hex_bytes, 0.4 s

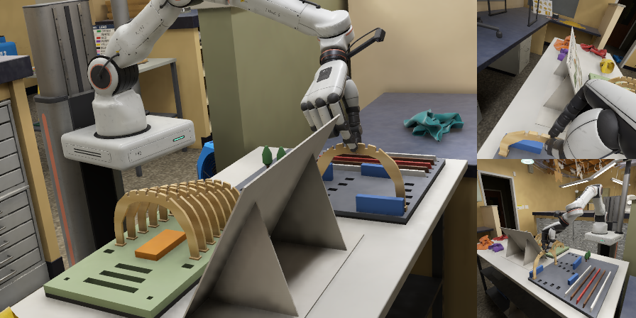R 218 406 1305, 27 94 -22, -60 -1 -80, 0, tips 21 54 176, 23 75 178, 9 61 101, -14 57 90, -30 56 81. Base. Camera 575, -3 31 95, 100 10 0

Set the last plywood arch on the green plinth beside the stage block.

81F8027B8800800800FFF80581D8018067E47F78018007AE80380B7B37FD8137C1800800800
